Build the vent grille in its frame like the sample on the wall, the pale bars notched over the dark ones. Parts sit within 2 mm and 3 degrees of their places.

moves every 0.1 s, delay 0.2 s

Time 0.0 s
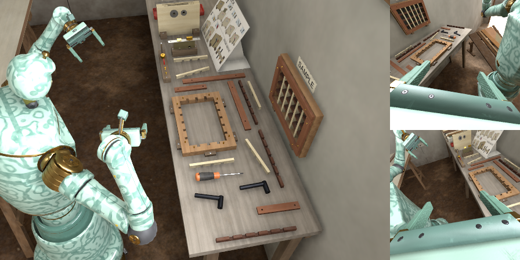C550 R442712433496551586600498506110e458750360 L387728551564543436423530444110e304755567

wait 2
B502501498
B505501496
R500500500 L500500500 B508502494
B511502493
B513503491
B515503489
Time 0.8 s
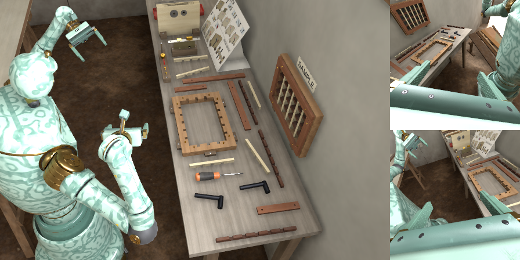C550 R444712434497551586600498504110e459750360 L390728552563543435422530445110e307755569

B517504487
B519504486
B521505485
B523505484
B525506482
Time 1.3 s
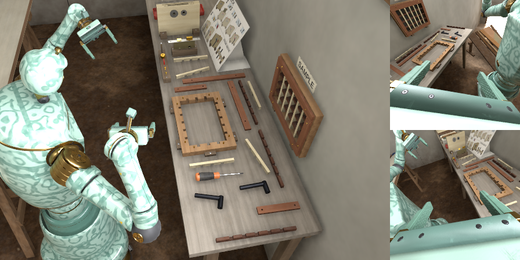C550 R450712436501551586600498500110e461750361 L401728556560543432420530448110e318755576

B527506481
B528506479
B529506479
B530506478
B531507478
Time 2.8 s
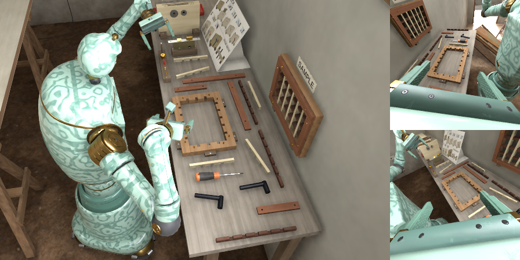C550 R483712442521551583597498477110e477750366 L464728570543543420410530468110e387755609

B526506482
B524505483
B522505484
B520504485
B519504486
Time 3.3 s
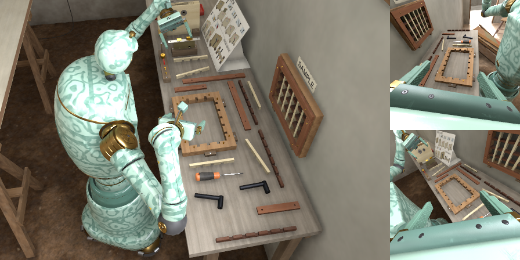C550 R493712442527551582595498470110e482750367 L483728572537543418408530474110e409755616

B517504488
B514504490
B511503492
B509502494
B506501496
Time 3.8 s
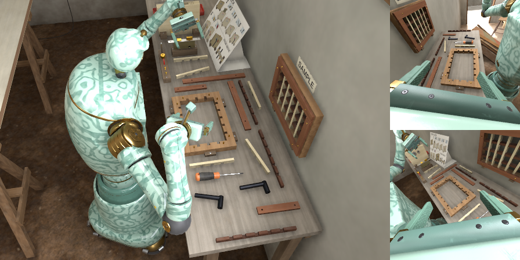C550 R499712442530551580594498466110e485750368 L495728572533543416407530479110e424755619

B504500497
hold
hold
hold
hold
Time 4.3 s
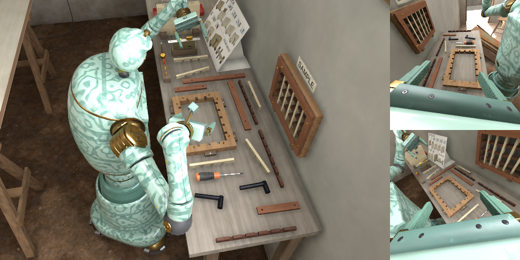C550 R501712441531551580594498465110e486750368 L498728571532543416407530480110e429755620

hold
R506499493498502503495 L511507495503500502493
R514500485496505506486 L523514490506499504482
R523511475494508509500 L535520485509499507500
R529523468493511511491 L541525482511499508489
R532529465492513512500 L545527480512498508500e545495488
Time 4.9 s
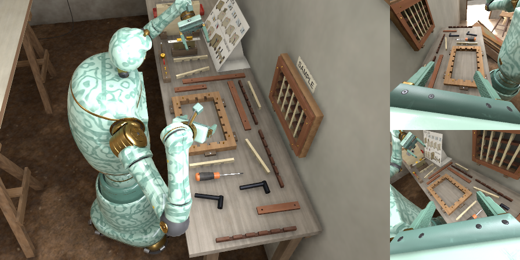C550 R505712437532556576592502460096e484748365 L504732569531549418406528481092e432753620

R532530464491513512491 L545527480512498508489
R532530464491514512500 L545527481512498508500
R533531463491515511491 L545527481512498508489
R532530464491515509500 L545527480512498508500
R532530464491516509491e492491495 L545527480513498507489
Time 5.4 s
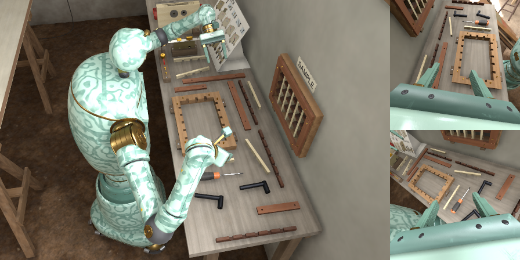C550 R522728419533573560578514440069e472746358 L527746558522569431403516484059e455749614

R533530464491517508500e495489496 L545526481513497507500
R533530463491517507491e497489497 L545526481513497507489
R532530463491517506500e500488498 L544527481513497507500
R533529463491517506491e503488499 L543528481512498507494
R533529463491518505500e509492502 L537535484511498506500
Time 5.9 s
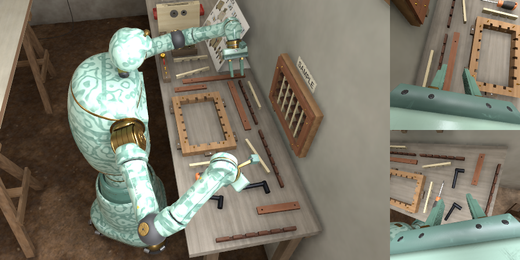C550 R539744401534586538556514418051e468741356 L551760548513585449401506484037e477741599

R533529463492518503491e513501505 L530542487509498504500
R531531465492518502500 L517546493506499502500
R529534467492517502497 L508544497
R523542476494513501500 L502535500
R515549485496508500500 L500523500
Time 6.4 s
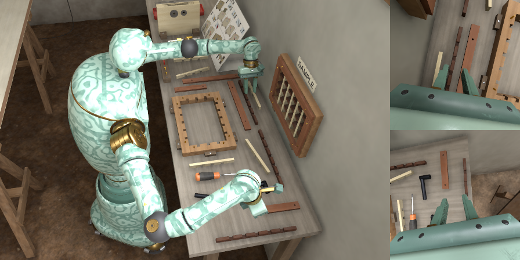C550 R556760382535593514526505404030e472739357 L566780542506593463402499482031e491738577

R507550492e496523504 L499512500
R502545498e493523504 L500506500
R500534501
R499523501
R499513500
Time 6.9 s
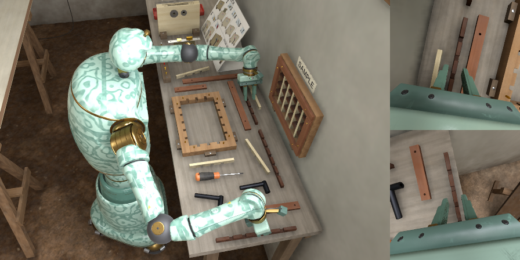C550 R562784376535594506517501401030e473750360 L566789541507593463402500482031e491743575

R499506500
hold
hold
hold
hold
hold
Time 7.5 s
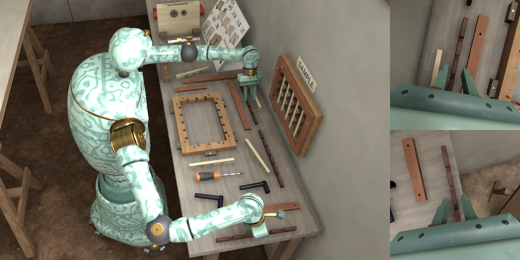C550 R562789376535593506516500401030e472753361 L566789541507593463402500482031e491743575

L499499500
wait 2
L499499500
hold
R500500501
R502507502500501500500
R503514504
R502515503500501500500
R500511501
R499506500
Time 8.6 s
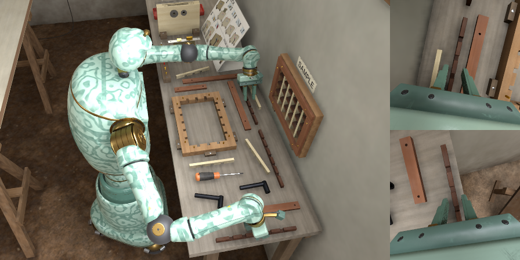C550 R563792377535593506516500401030e473754362 L566789541507593463402500482031e491743575

R499503500500500499470
R500502500
hold
hold
hold
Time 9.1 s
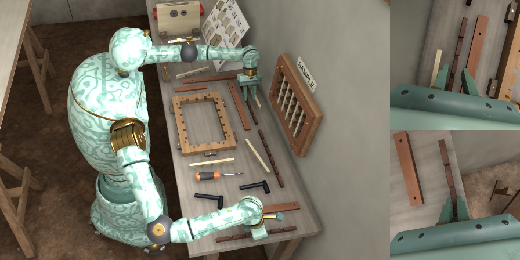C550 R563796377536593506515500401011e472756362 L566789541507593463402500482031e491743575

R501486500
R500472501
R496459507499498501500
R491456516499495502500e506482496
R484467531499490502500
R478484544499486503500
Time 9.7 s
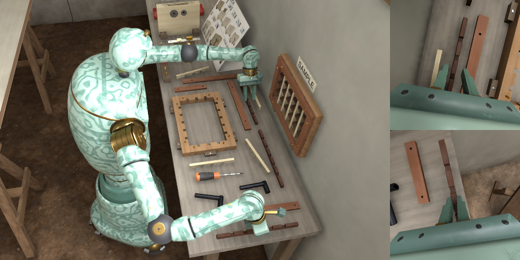C550 R563786378535593505516499401011e474751361 L566789541507593463402500482031e491743575

R473495550498484504500
R472498551499483504500
R472499552499483503500
R472500553500483503500e510509508
R473499552500483503500e514511511
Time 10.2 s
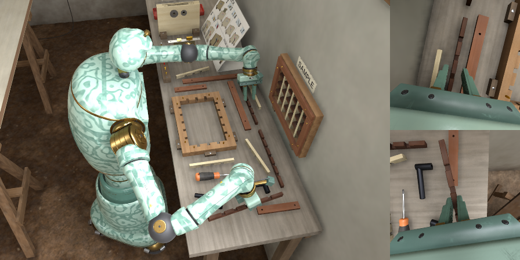C550 R552777399529595509539497408011e475747360 L566789541507593463402500482031e491743575

R474500553500482503500
R475500553500482502500
R476499554501483502500
R478499555501483502500
R480499556501482502500e530505527
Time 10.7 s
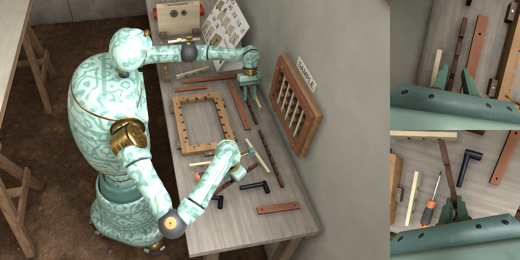C550 R538777426521596515565498424011e483752366 L566789541507593463402500482031e491743575

R481499556502481501500e530503530
R483498556502482501500e530500532 L499500500
R485499556502482501500e530501536
R487498557502482501500e529503541
R488499558503482501500
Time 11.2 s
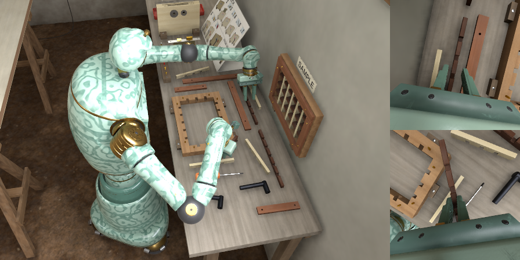C550 R528777455513597521586500449011e498754380 L566789541507593463402500482031e491743575

R490498558504482500500
R492498557504482500500e520497544
R493498558504483499500
R494498558504483499500
R494499558504483499500
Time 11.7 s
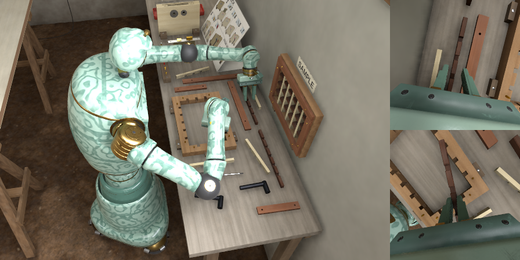C550 R522776484504596527598502479011e511754403 L566789541507593463402500482031e491743575

R495500557505483499500
R495502554505484499500
R495511542504488499500
R497519528503492499500e495515521
R498522515
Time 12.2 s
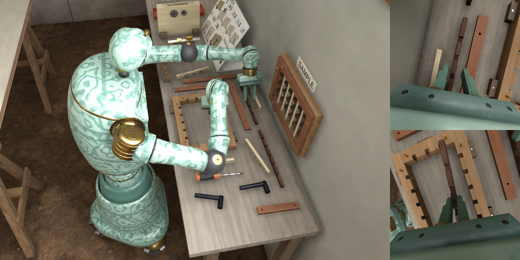C550 R519777513496594533600501510011e516752428 L566789541507593463402500482031e491743575

R499519506502498500500
R500512501
R499506500
R499502500
hold
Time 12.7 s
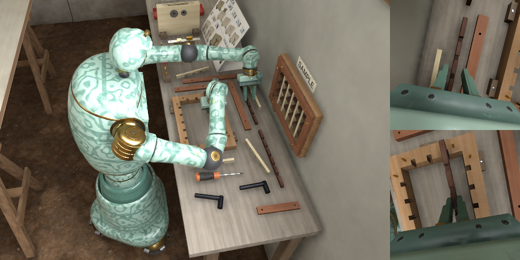C550 R519786521493593535598500518011e514759433 L566789541507593463402500482031e491744575

hold
R500499499
R501500498498501499500 L500501498
R501502497497501498500 L500503497
R500504498498500498500 L500504497
R499505499 L500504497
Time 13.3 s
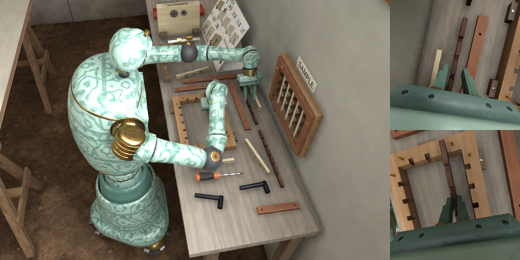C550 R519787521495594534599499517011e514759433 L566790541507593463402500482031e491744575

R499503500 L500504498
R499502501 L500504498
R500502501e501497498 L500505499
R500503500501500500500e501496496 L500505499
R499504499e500500496 L500505499
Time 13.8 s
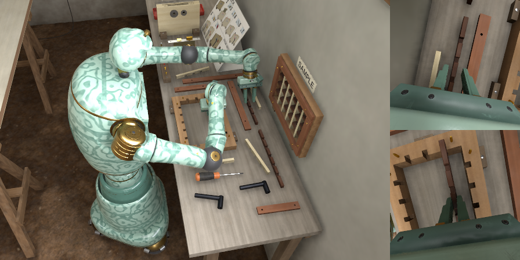C550 R519789521496594533598498517011e514759433 L566792540507593463402500482031e491745574

R499505499501500500500e499504497 L500505500
R499505500501500500500e499504498 L499505500
R499504500 L499505500
R499504500 L499505500
R499505500 L499504500500500500469
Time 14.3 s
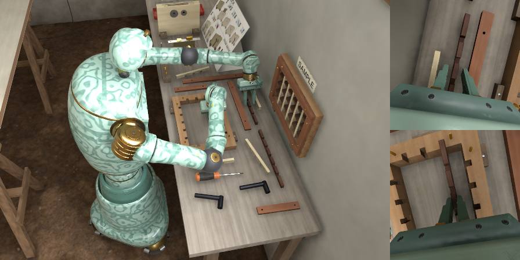C550 R519792521496594534598498517011e514759431 L567795540507593463402500482031e491746573

R499505500 L500502500
R499504500 L500501500
R500503500
hold
hold
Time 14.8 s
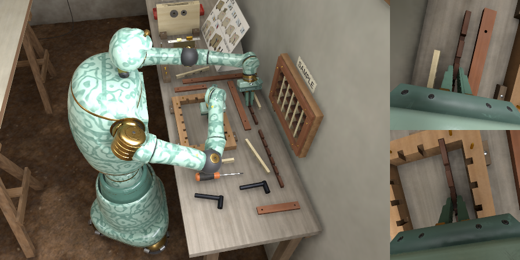C550 R519794521496594535598498518011e513760431 L567797540507593463402500482011e491747573

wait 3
R499499500500500500516
R499498500
R499497500
R500495500
R500485500
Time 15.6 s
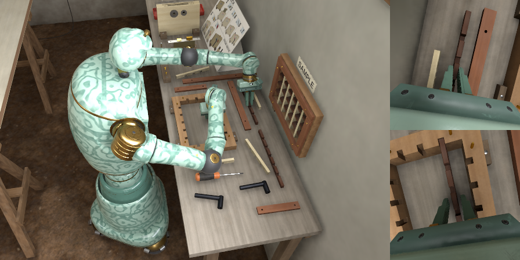C550 R519794521496594534598498518027e513760431 L567797540507593463402500482011e491747573

R501474498
R508466493
R517465485500500499500 L499498500
R528476476 L499487500
R535490469501500498503e501493474 L499473499
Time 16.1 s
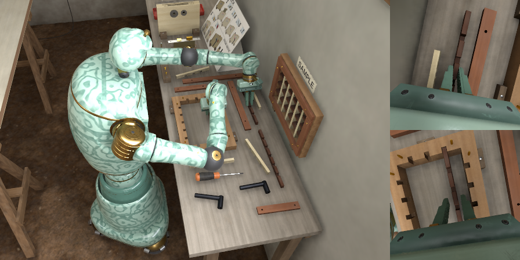C550 R520785520496594535598498518027e516755431 L567797540507593463402500482011e491747573

R540497464501500497500e498498471 L495460496
R540500464501500497500 L487456492
R539500465 L473467485e490502522
R539500465500500498500 L461484479500501500500e485516525
R540499465500500497500 L454496475
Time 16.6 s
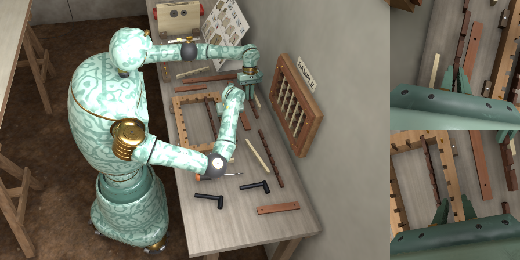C550 R538778504499593536598494518030e516749418 L564783538507593463402500482011e490741577

R540499465501500497500 L451500474
R539499465501500497500 L452501473
R539500465501500497503 L452502473
R540500464500500497500 L452502473e490517505
R538502465500500497500 L452502473e492517501
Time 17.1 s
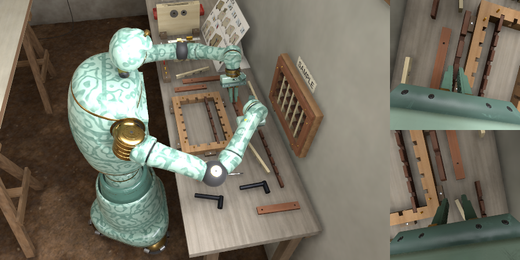C550 R559778486502593538598491518030e516746408 L542779526508593463402501482011e482750589

R532509470 L452502473500500501500e494515499
R525515478500501498500 L452502473e495513496
R514517488 L452502473500501501500e497513494
R504515496500500499500 L454503474500501501500e499512491
R500511499 L459508477e499514491
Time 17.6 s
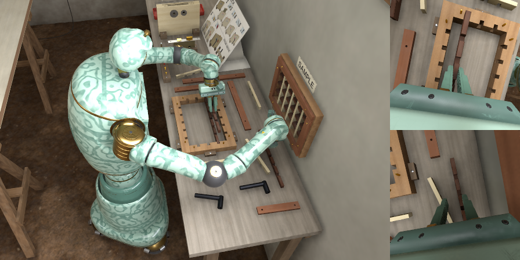C550 R577781470505592539598487518033e516743407 L517780513508593463402501482011e478758590

R500505500 L468512482
L480515490e496508498
R499500501 L491514496e497502503
L497510499e497500504
L500505500
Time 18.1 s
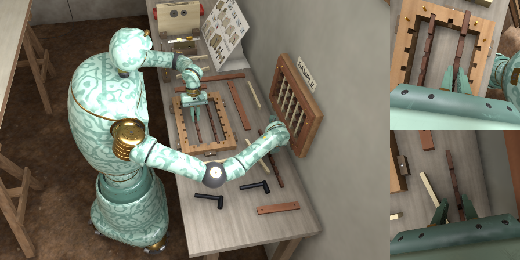C550 R579786468506592539597486518033e515745407 L499785503507593463402500482011e476764587

L500502500
hold
hold
hold
R500500500 L498499501
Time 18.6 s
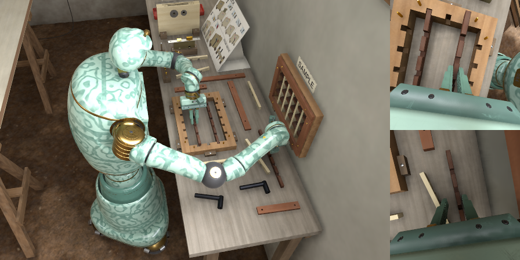C550 R579786469506592539597486518033e515745407 L498788502507593463402500482011e475765588

R502501501 L496499502499500500500
R503503501 L496500502
R503503501 L497501501500500501500
R503504501 L498502501502500501500
R503505501 L499504500
R501505501 L500504500
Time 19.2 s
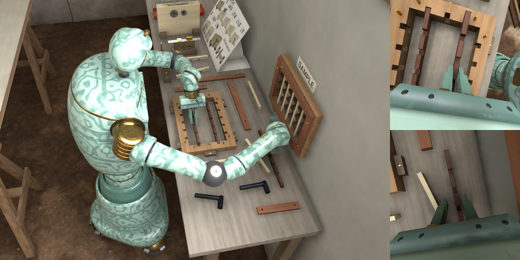C550 R580787469506592539597486518033e516746409 L497788503506592462402499482011e474765588

R501505501 L500503499
R501505500 L500502499
R500505500 L499503499499500500500
R499505500 L499504500
R499505500 L499504501499500500500
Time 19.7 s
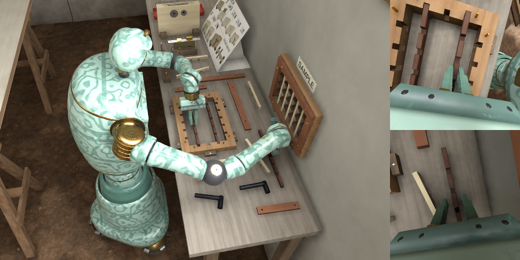C550 R581790469506592539597486518033e516747410 L497790503506593464402499482011e475765588

R499505500 L500505501499500499500
R499505500 L500505500
R500505500 L499505500
R500505500 L499505500
R499504500500500500467 L499505500
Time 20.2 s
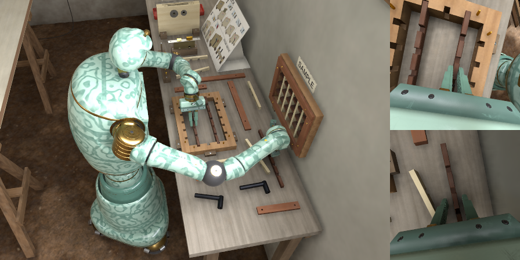C550 R581793469506592539597486518033e515748410 L497792503506592462402500483011e472767589

R499502500 L499505500
L500504500
hold
hold
hold
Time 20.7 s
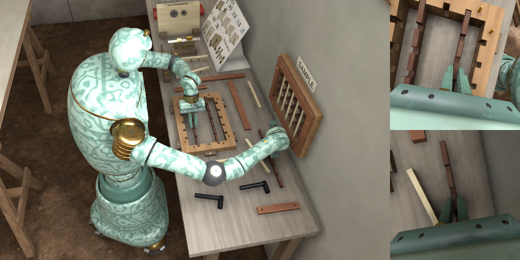C550 R581795469506592539597486518012e515749411 L497795503507592462402500483011e471768589

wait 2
Le505488506
L500502500e509476511
Le510472511
Le509471509
Le507478506
L501501501
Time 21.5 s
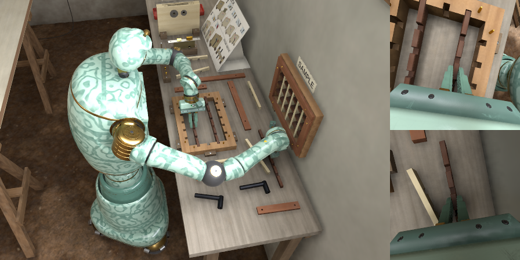C550 R581795469506592539597486518011e515749411 L497795503506592461402500483011e474761592

hold
hold
hold
L500501500500499500516
L500500500
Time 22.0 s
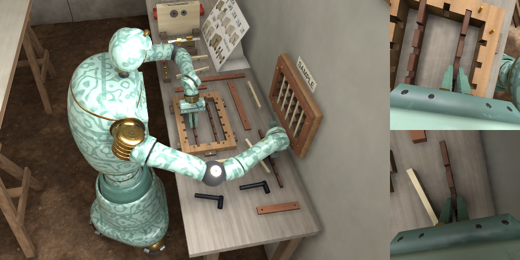C550 R581795469506592539597486518011e515749411 L497795503506592462401499483011e476755594

L500499500
L500495500
L499485500
L501474500
L509466505501500499500
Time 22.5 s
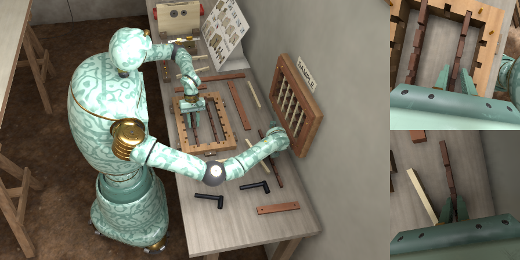C550 R581795469506592539597486518011e515749411 L497794503506592462402499482027e476755594

R500498500 L519465511502500499500
R498486501 L531476520503500498500
R494472504 L541489526503500497503
R487460509 L545498529504500496500
R479457515 L546500530504499496500
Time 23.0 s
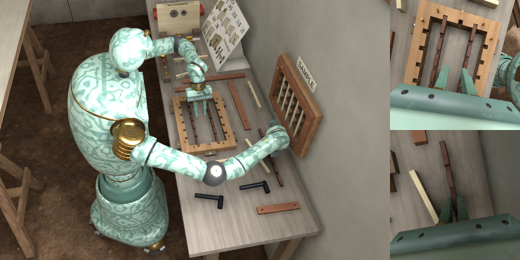C550 R581792470506592539597486518011e515748410 L507780509509593465402502482027e479745595

R468468522500500502500e500495494 L545501529504499496500
R458484529500500503500e498505497 L545500529504499496500
R452495532500499504500e498510500 L546501530504500496500
R451499532 L546500529504500495503
R451502532500500503500 L545501528504499495500
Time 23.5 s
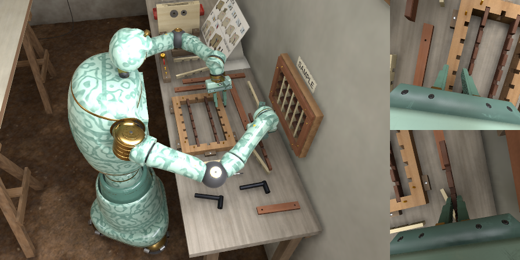C550 R565777480505592538598488517011e515744407 L531780524514595471402509481030e479739597

R451502533500500504500 L546500529504499495500
R452502533500500504500 L546501529504499496500
R451501533500500503500 L546501529505499496500
R452501532500500503500 L545502528505499496500
R451501532500500503500 L544503528504500495500
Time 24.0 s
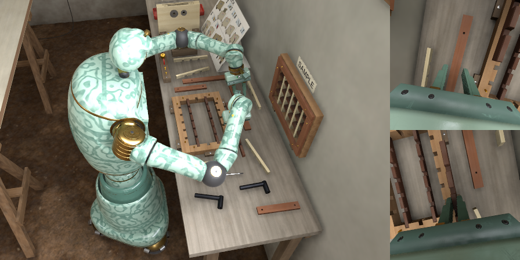C550 R540778497500593537598493517011e515749410 L556780539521595477403517482033e483735593

R452501532500500503500e500511528 L538510524504500496500
R453502532500499503500e499512530 L529517518503499497500
R458505528500499503500 L516519510502499498500
R465510523500500503500 L506516504
R478513514 L501510501
